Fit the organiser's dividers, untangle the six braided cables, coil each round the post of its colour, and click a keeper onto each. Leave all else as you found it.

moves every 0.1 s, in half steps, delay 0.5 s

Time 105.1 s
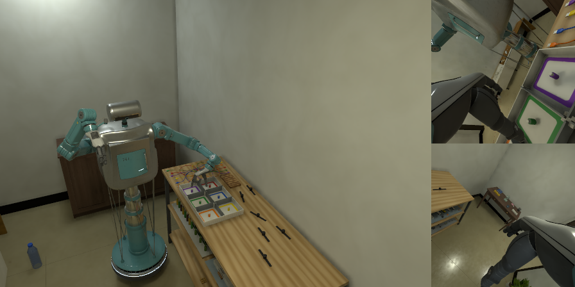C527 R364691574500600500553500415096t515488623i521606624m504606625e308700607 L483816697499595469596509525058t516503625i515404625m507457574e465768770

L543510557536440487500t501488493i501510498
L539512559534438486500t501490498i501511500
L536514560532436487500t501489499i501511500
L533518560530436486500i501505500
L532518562528434485500t501495500i501503500
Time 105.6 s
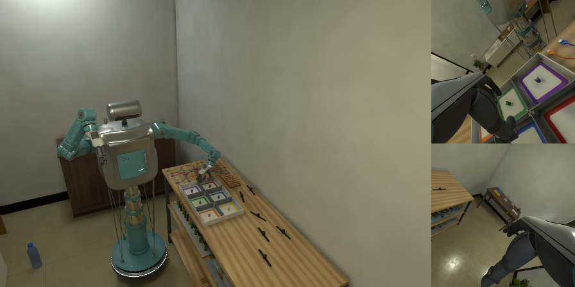C527 R364691574500600500553500415096t515488623i521606624m504606625e308700607 L494816711515599503576486563029t516485609i516425608m507457574e466758778

L530516563527432483500t500496500i500501500
L530514565522428483500t500500498i501508497m500500499
L532510567520426479500t500502500i500501500m499500500
L533508569515422476500t500498500i499500500
L534502570511418474500t501492497i501505497m500500499
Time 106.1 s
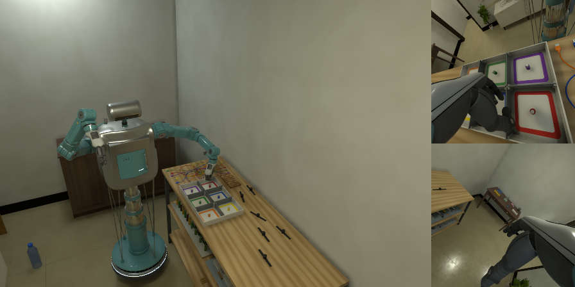C527 R364691574500600500553500415096t515488623i521606624m504606625e308700607 L503820728514591540528458586009t518471607i518437608m507457574e464754784

L537496574506412471500t500499500i500498500m500500501
L540492576503408469500t500500501m500500501
L541488579497404467500i499496502m500500501
L540484581491402464500
L539482582489398460500
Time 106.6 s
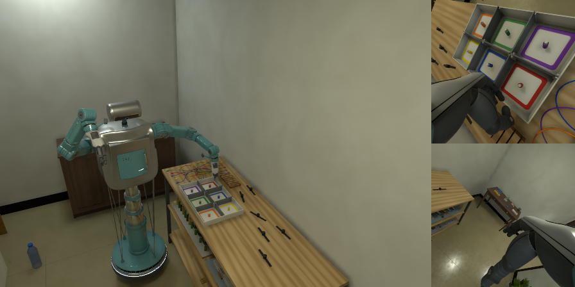C527 R364691574500600500553500415096t515488623i521606624m504606625e308700607 L509822745497582557469445578005t518469606i518440607m506457574e459757788

L538482584486396458500e468532502
L535484585482394456500e472534497
L530490584482394456500
L521498584483394455500
L514506581483396455500
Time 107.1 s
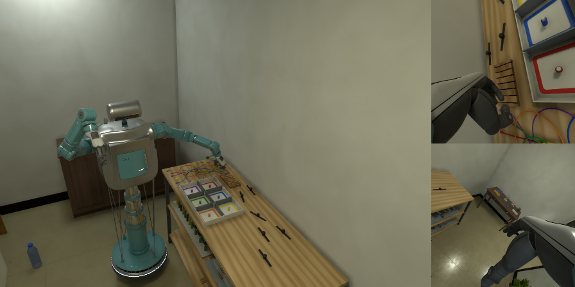C527 R364691574500600500553500415096t515488623i521606624m504606625e308700607 L518819765477587543409465523004t518467607i518439608m506457575e450764792

L505518580483398455500e480544471
L497528578486402454500e485542467
L489538575489406456500e485542463
L482548571491410457500e487540459
L475558567495416459500e490536459
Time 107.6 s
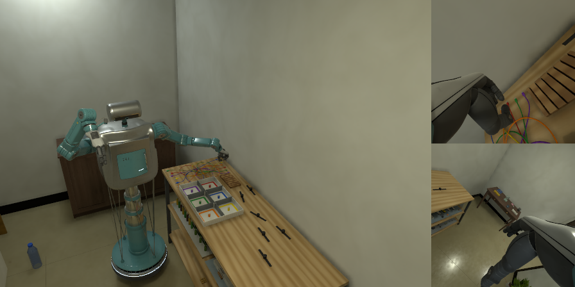C527 R364691574500600500553500415096t515488623i521606624m504606625e308700607 L526817786489599510422498438004t518467607i518439608m506457575e443774790

L473564563500422462500e495530459
L475562553501436468500e501522463
L479554541502450473500e506514471
L484540526503468483500
L491528515504480490500
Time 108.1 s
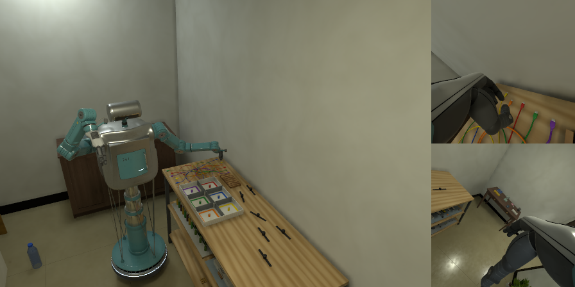C527 R364691574500600500553500415096t515488623i521606624m504606625e308700607 L525825806525597505497506400004t518467607i518439608m506457575e439784781

L496530507
L501536503
L500532500500500500500
L501522498
L501514498
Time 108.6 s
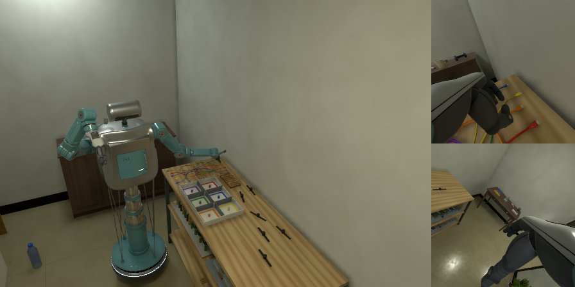C527 R364691574500600500553500415096t515488623i521606624m504606625e308700607 L520838818540589522543503410004t518467607i518439608m506457575e439789773

hold
L500504500
hold
hold
hold
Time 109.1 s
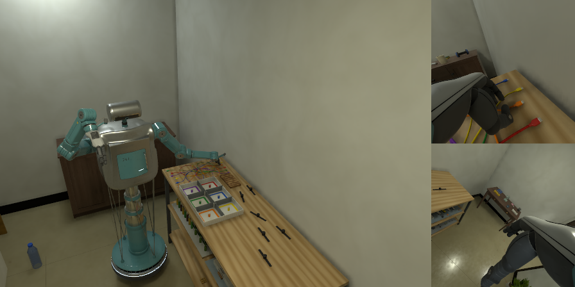C527 R364691574500600500553500415096t515488623i521606624m504606625e308700607 L519845819541588524545503411004t518467607i518439608m506457575e441790771

L499502502
L499508502500502500500
L497512501500504500500
L497512501500504500500
L497512501498504499500
L499512502
L499512502500502500500
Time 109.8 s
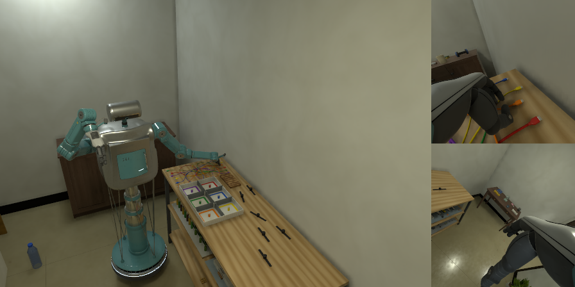C527 R364691574500600500553500415096t515488623i521606624m504606625e308700607 L519846819541588523545503411004t518467607i518439608m506457575e441789771

L500510500
L501510498
L501510498
L500510500
L500510500
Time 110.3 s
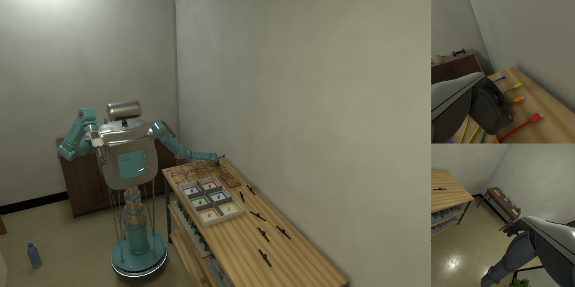C527 R364691574500600500553500415096t515488623i521606624m504606625e308700607 L519849819542588522542502409004t518467607i518439608m506457575e440790771

L500500500
hold
hold
hold
hold
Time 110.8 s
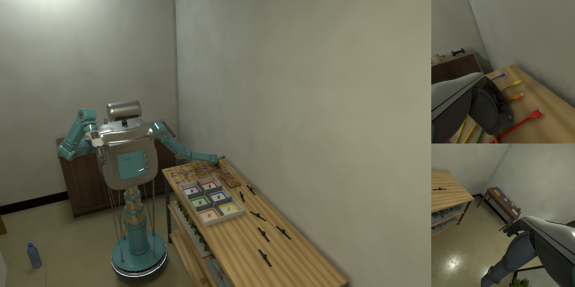C527 R364691574500600500553500415096t515488623i521606624m504606625e308700607 L519852819542588522542502409004t518467606i518439608m506457575e441790770

hold
Lt500499500i500501500
L499500502t500495500i501505500
hold
Li501505500
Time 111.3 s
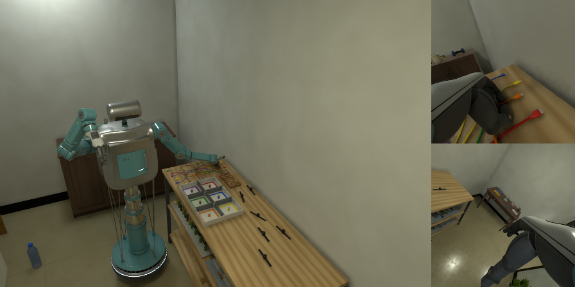C527 R364691574500600500553500415096t515488623i521606624m504606625e308700607 L519852819542588522542502409004t518467606i518439608m506457575e441790770

Li500505500
Li500505500
Lt499499500i500505499
L500502500t500497500i501505499
L500504500t500496500i501505499
Lt500495499i501505498
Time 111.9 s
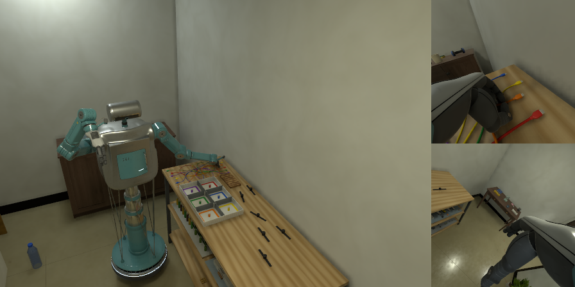C527 R364691574500600500553500415096t515488623i521606624m504606625e308700607 L519852819542588522542502409000t518462606i519444608m506457574e441790770

L500506500t500499498i500502498
Lt500496497i501505497m500500498
L500504500m500500497
Li501505497m500500497
Lm500500497
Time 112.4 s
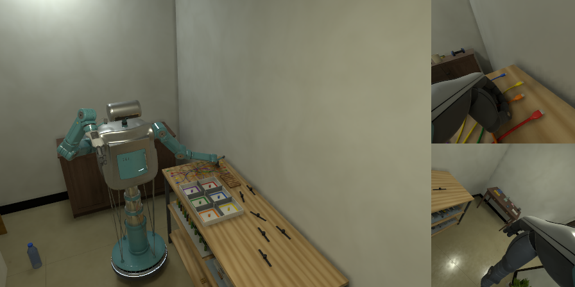C527 R364691574500600500553500415096t515488623i521606624m504606625e308700607 L519852819542588522542503409000t518461607i519448609m506457574e441790770

Lm500500497
Lm500500497
Lm500500497
Lm500500497
Lm500500497
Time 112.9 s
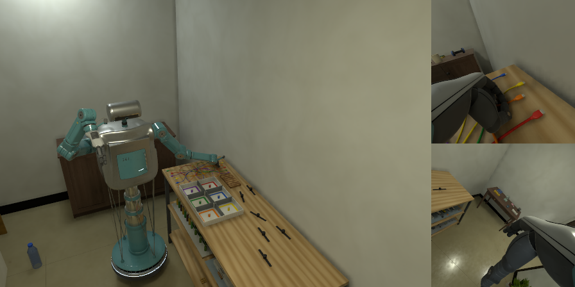C527 R364691574500600500553500415096t515488623i521606624m504606625e308700607 L519852819542588522542502409000t518462607i520448608m506457571e441790770

L500498500m500499498
L501490498493498503500
L500478496489496495500t500496498i500504498
L497456493491496473500t500497499i500503498m500500501
L489436491494498452500m500500502
L482412487497502440500
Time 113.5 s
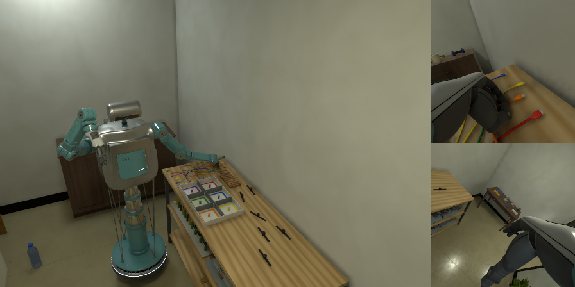C527 R364691574500600500553500415096t515488623i521606624m504606625e308700607 L519852819542588522542502409000t518462607i520448608m506457566e441790770

L475394480498506435500i501504498m500500502
L470382472501508437500t500496498e390522496
L467378466503508441500e400514490
L467376466508506444500t500495498i501505497m500500499e418512477
L469376467513500445500m500500498e436516463
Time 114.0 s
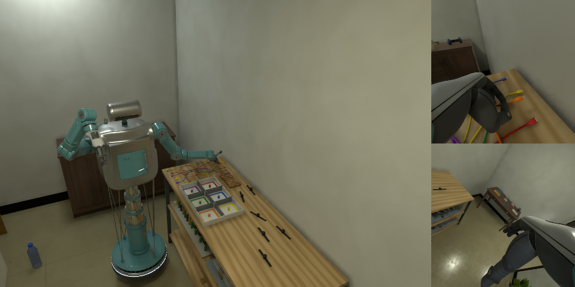C527 R364691574500600500553500415096t515488623i521606624m504606625e308700607 L519841817560578517542487410000t518462607i519448608m506456566e432793772

L473376467517490445500e463520446
L477376469520482444500m500500498e485522432
L480374471521474443500e510518431
L481372474519468446500e536516430
L482370472512462461500e567512433
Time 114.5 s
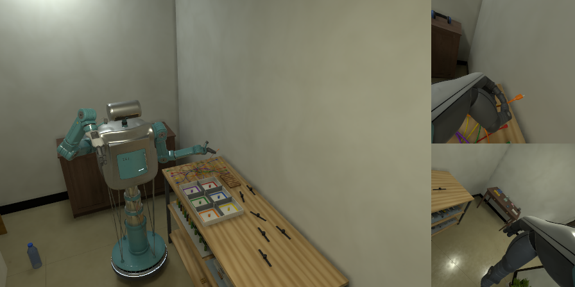C527 R364691575500600500553500415096t515488623i521606624m504606625e308700607 L512809809592537515526473407000t518462607i520448608m506456567e406799769

L483370473503460476500e594504438
L484368476501460484500e613492445
L483370478502460485500e620480454
L483370478504462486500e622468465
L483370478503466488500e619456475
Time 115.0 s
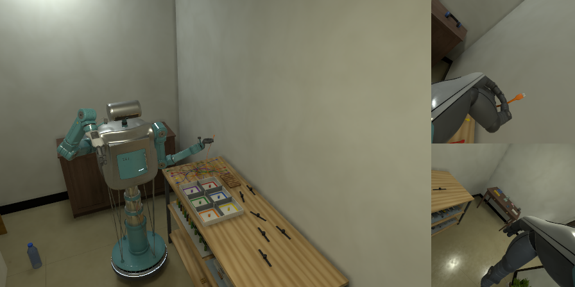C527 R364691575500600500553500415096t515488623i521606624m504606625e308700607 L506775803592489537533476409000t518461607i520448609m506456565e405803754

L485370479505470489500e614444483
L484370481506474490500e605436489
L482370480507478493500t500497498i500503498m500500501e598430497
L483370478509482494500m500500502
L483370478510486495500
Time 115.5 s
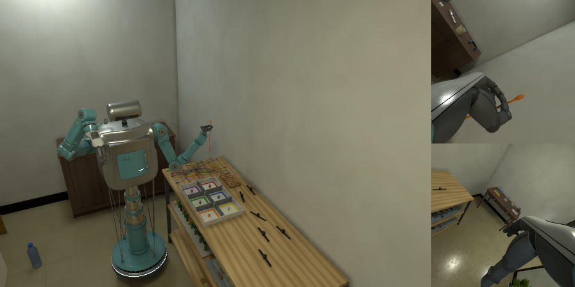C527 R364691574500600500553500415096t515488623i521606624m504606625e308700607 L500737797570476567561471426000t518461607i520448609m506456565e439798740

L482370480509490496500m500500502
L480370479511494497500e566412515
L481370477513496498500t500496498i501504498e556410520
L481372477515498498500e547408522
L481372477517502499500i501505497m500500499e540404520
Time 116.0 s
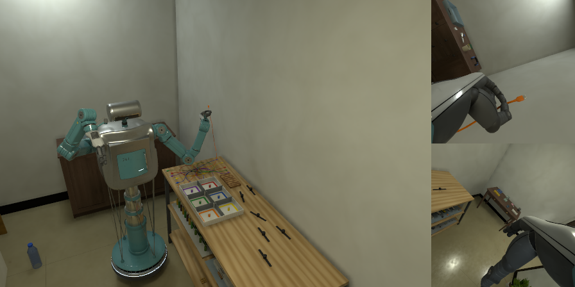C527 R364691574500600500553500415096t515488623i521606624m504606625e308700607 L496706793555468577571470437000t518462607i519448608m506456566e460784739

L480372476516504501500t500495498m500500498e533404518
L478372475516506501500e526400516
L479372473519508500500e518402502
L479372473521510501500m500499499e511406486
L478372470521512501500e505404465
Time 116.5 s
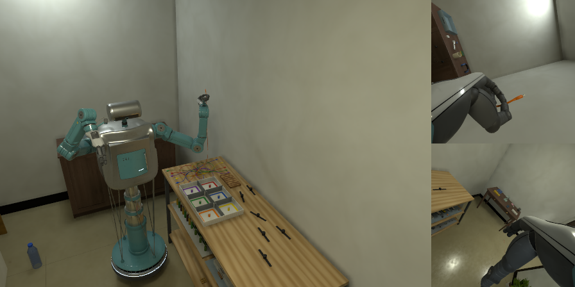C527 R364691574500600500553500415096t515488623i521606624m504606625e308700607 L490668786551458576574476437000t518462607i520448608m506456567e479755743

Re500498500 L478372468519512500500e498406454
L476372466520514498500
L476372466520514498500
L474372465520514498500
L473372464520512498500
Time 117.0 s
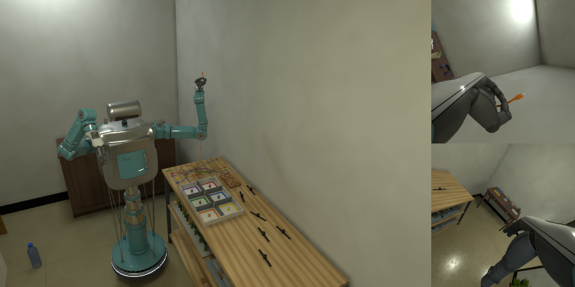C527 R364691575500600500553500415096t515488623i521606624m504606625e308700607 L485638780555450567571485431000t518461607i519448609m506455565e483733744

L473376464519514495500
L476386466519514495500
L480406471517514496500
L486428477517514496500
L492452483517514496500
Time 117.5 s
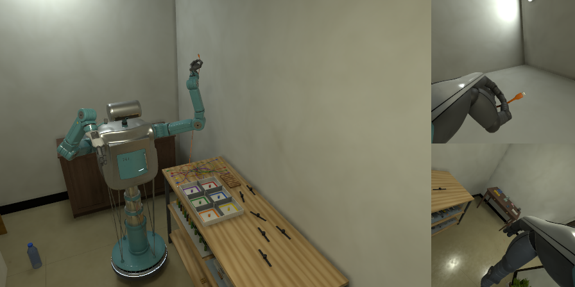C527 R364691574500600500553500415096t515488623i521606624m504606625e308700607 L479605772561442553564497423000t518461607i519448609m506455565e479708730

L495472490517512496500
L498486496
hold
hold
L499500497500502500500
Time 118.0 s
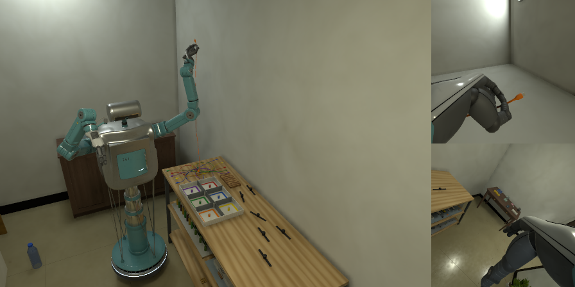C527 R364691574500600500553500415096t515488623i521606624m504606625e308700607 L474581765565434538555507417000t518461607i519448609m506455565e468688724

hold
hold
hold
hold
hold
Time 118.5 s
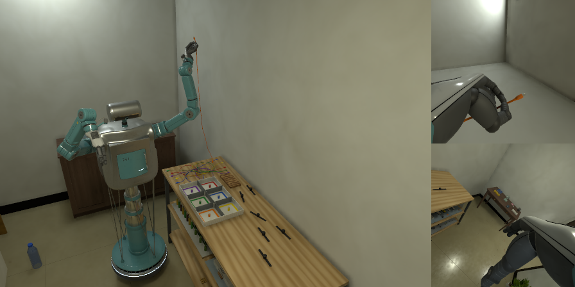C527 R364691574500600500553500415096t515488623i521606624m504606625e308700607 L474578764566431531552511415000t518461607i519448609m506455565e467686724

hold
hold
hold
hold
hold
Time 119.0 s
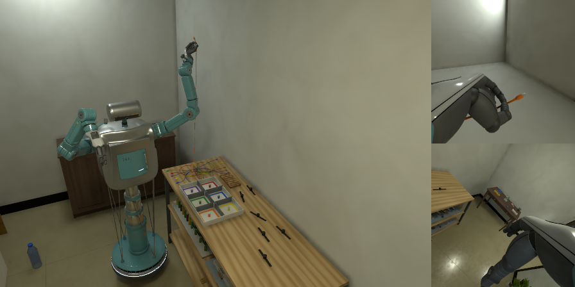C527 R364691574500600500553500415096t515488623i521606624m504606625e308700607 L474578764566431531551511415000t518461607i519448609m506455565e467686724

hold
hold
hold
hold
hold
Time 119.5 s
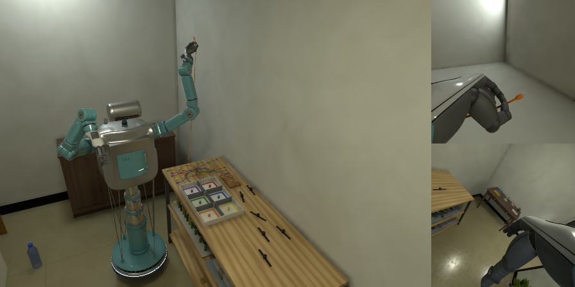C527 R364691574500600500553500415096t515488623i521606624m504606625e308700607 L474578764566431531551511415000t518461607i519448609m506455565e467686724

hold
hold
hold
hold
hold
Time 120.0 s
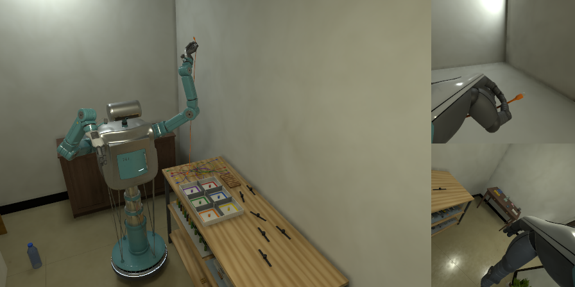C527 R364691574500600500553500415096t515488623i521606624m504606625e308700607 L474578764566431531551511415000t518461607i519448609m506455565e467686724

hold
B506500500
B520499499
B535499499
B542499499
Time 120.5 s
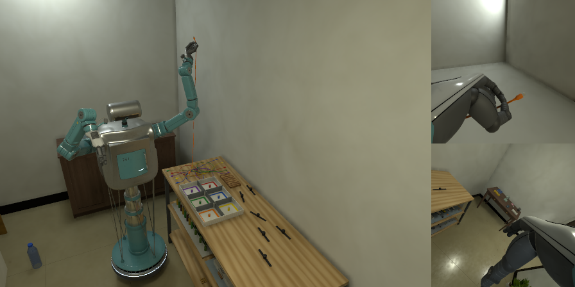C527 R364691574500600500553500415096t515488623i521606624m504606625e308700607 L474578764566431531551511415000t518461607i519448609m506455565e467686724

Lt500497498i500504498 B539499499
Li500503498m500501501 B526499499
Lm500501502
hold
L494500513m500500502
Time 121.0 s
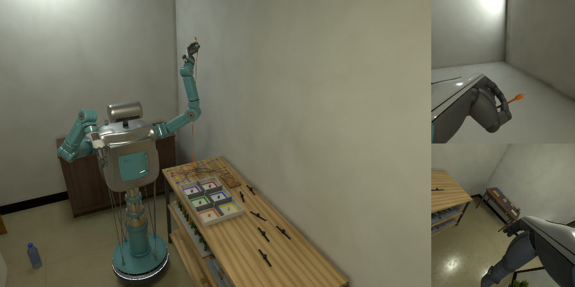C527 R368691566500600500553500415096t515488623i521606624m504606625e311700600 L478578756566431531551511415000t518461607i519448609m506455565e471686717

hold
hold
hold
hold
hold
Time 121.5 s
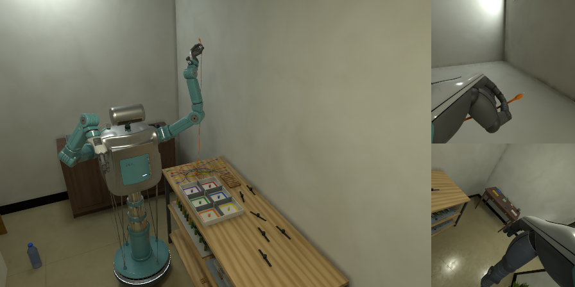C527 R372691559500600500553500415096t515488623i521606624m504606625e317700590 L483578748566431531551510415000t518462607i519448608m506456566e477686706

hold
hold
hold
hold
hold
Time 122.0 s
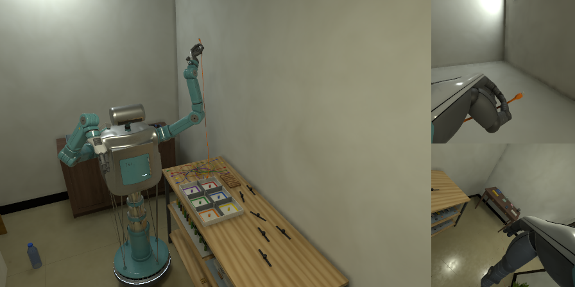C527 R372691558500600500553500415096t515488623i521606624m504606625e317700591 L484578747566431531551511415000t518462607i519448608m507456567e477686707

hold
L501500494499502502500
L503500488497506501500
L505500477496512502500
L508500465495518504500
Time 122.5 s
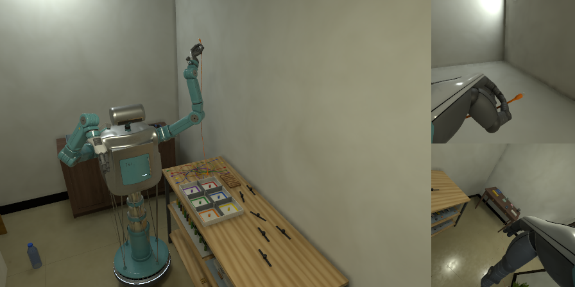C527 R373691558500600500553500415096t515488623i521606624m504606625e317700591 L484578747566431531551511415000t518462607i519448608m507456567e477686707

L511500448494522506500
L513500437492526505500
L516500425493530507500
L517502414493534507500
L518502410495536509500
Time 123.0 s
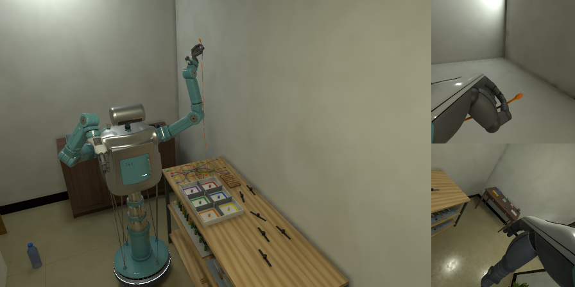C527 R373691558500600500553500415096t515488623i521606624m504606625e317700591 L485578743569433528546510412000t518462607i519448608m507456567e476686705

L519500408496538507500
L521500409498538508500
L519500408500538507500
L519502408501536506500
L519502408502536504500
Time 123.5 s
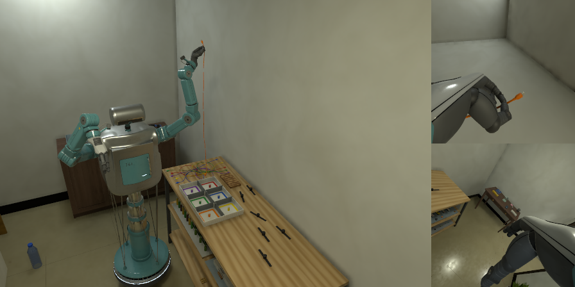C527 R373691558500600500553500415096t515488623i521606624m504606625e317700591 L489579724577438513521506402000t518462607i519448608m507456567e469683694

L522502408505536503500
L521500409506536501500
L521500409504534500500
L521500409506532499500
L519502411507530500500
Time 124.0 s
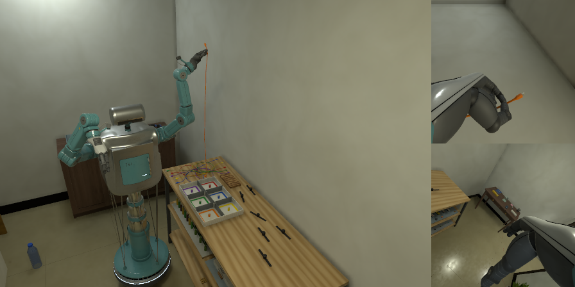C527 R373691558500600500553500415096t515488623i521606624m504606625e317700591 L495579699581443487487505401000t518462607i519448608m507456567e460681684

L520502414507528500500
L518500422506524499500
L514500431506522499500
L510500445506520501500
L509500459506516501500
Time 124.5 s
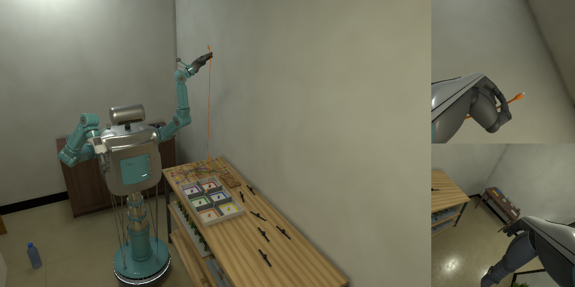C527 R373691558500600500553500415096t515488623i521606624m504606625e317700591 L500579675573444461458509410000t518462607i519448608m507456567e455681679

L507500474504514500500
L503500483503512502500
L502500492
hold
L500500500
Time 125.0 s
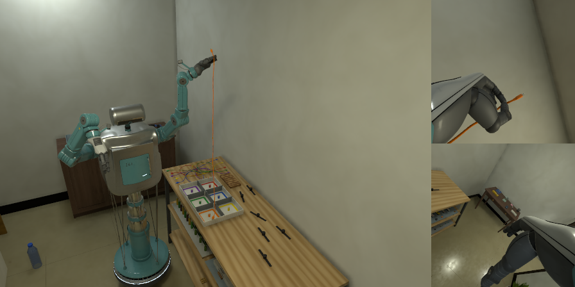C527 R373691558500600500553500415096t515488623i521606624m504606625e317700591 L504580655563447443440514421000t518462607i519448608m507456567e451680678

hold
hold
hold
hold
hold
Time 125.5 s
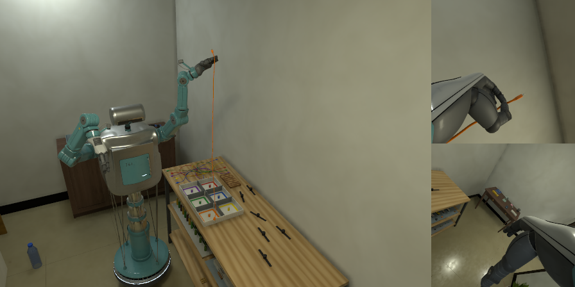C527 R373691558500600500553500415096t515488623i521606624m504606625e317700591 L505580653560449439436514425000t518462607i519448608m507456567e451679678

hold
hold
hold
hold
hold
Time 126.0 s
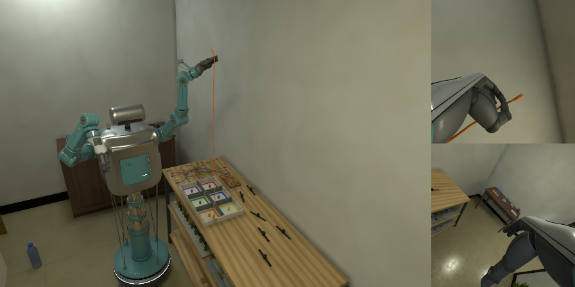C527 R373691558500600500553500415096t515488623i521606624m504606625e317700591 L505580653560449439436514425000t518462607i519448608m507456567e451679678

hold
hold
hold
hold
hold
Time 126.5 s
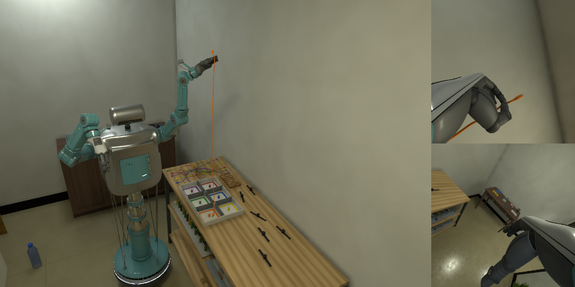C527 R373691558500600500553500415096t515488623i521606624m504606625e317700591 L505580653560449439436514425000t518462607i519448608m507456567e451679678

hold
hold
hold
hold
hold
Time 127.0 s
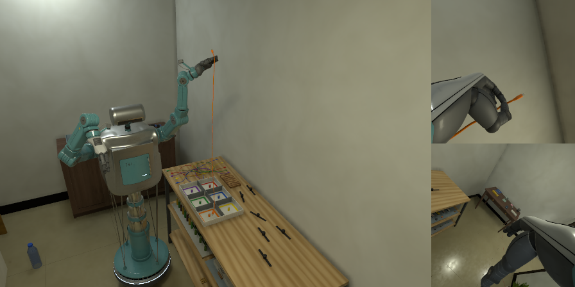C527 R373691558500600500553500415096t515488623i521606624m504606625e317700591 L505580653560449439436514425000t518462607i519448608m507456567e451679678

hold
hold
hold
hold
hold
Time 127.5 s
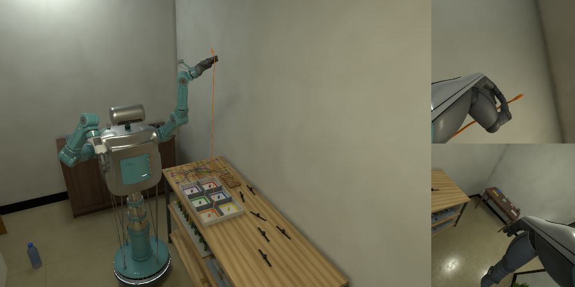C527 R373691558500600500553500415096t515488623i521606624m504606625e317700591 L505580653560449439436514425000t518462607i519448608m507456567e451679678

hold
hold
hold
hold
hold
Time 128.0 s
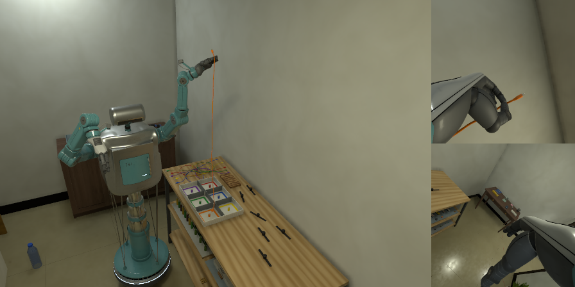C527 R373691558500600500553500415096t515488623i521606624m504606625e317700591 L505580653560449439436514425000t518462607i519448608m507456567e451679678

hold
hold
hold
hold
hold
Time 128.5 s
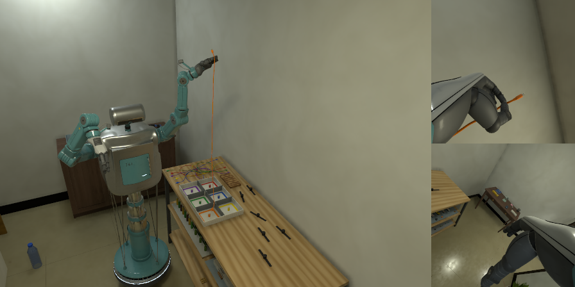C527 R373691558500600500553500415096t515488623i521606624m504606625e317700591 L505580653560449439436514425000t518462607i519448608m507456567e451679678

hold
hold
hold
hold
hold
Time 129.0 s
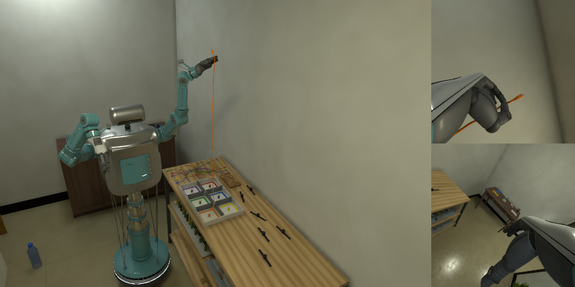C527 R373691558500600500553500415096t515488623i521606624m504606625e317700591 L505580653560449439436514425000t518462607i519448608m507456567e451679678

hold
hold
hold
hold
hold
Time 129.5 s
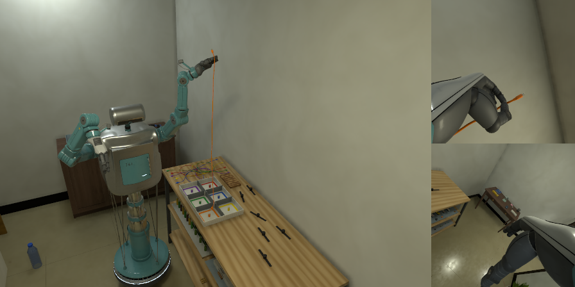C527 R373691558500600500553500415096t515488623i521606624m504606625e317700591 L505580653560449439436514425000t518462607i519448608m507456567e451679678

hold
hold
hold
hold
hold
